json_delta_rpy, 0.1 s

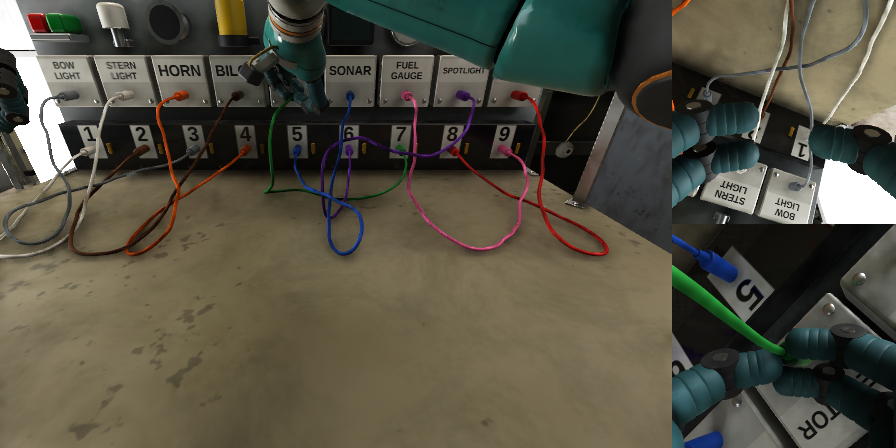R 723 65 133, 76 14 -63, 36 72 59, 0, tips 0 -10 128, 12 9 129, -12 1 130. L 501 339 131, 67 0 -74, -26 93 -24, 25, tips 0 22 129, 12 -21 131, -12 -21 131. Base. Head 0 29. Camera 191 0 192, 88 0 -48, 0 -100 0

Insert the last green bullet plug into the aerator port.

{"right": {"position": {"x": -1.5, "y": -0.5, "z": 0.7}, "grip": 0.17, "thumb": {"thumb_x": 0.0, "thumb_y": -3.0, "thumb_z": 0.6}, "index": {"index_x": 0.0, "index_y": 2.3, "index_z": 0.3}, "middle": {"middle_x": 0.0, "middle_y": 4.8, "middle_z": 0.5}}}
